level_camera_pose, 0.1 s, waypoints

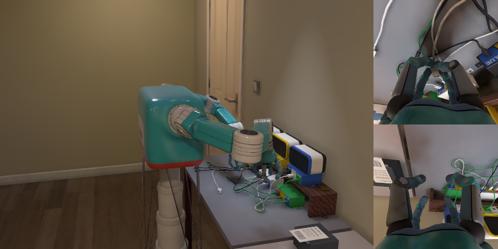R 325 602 1347, 15 99 6, 42 -12 90, 55, tips 0 -34 123, 34 0 123, 0 34 123, -34 0 123. L 266 745 1778, 9 100 -4, -8 5 100, 11, tips 0 4 121, 12 0 119, 0 -20 123, -18 0 122. Base. Camera 816, 0 27 96, 100 1 0
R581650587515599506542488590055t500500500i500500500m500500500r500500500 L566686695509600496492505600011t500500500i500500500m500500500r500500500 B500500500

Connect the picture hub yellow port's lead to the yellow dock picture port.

R581650587515599506543488590055t500499500 L575680685514599501444506583000t500486490i484500490m500529483r525500485
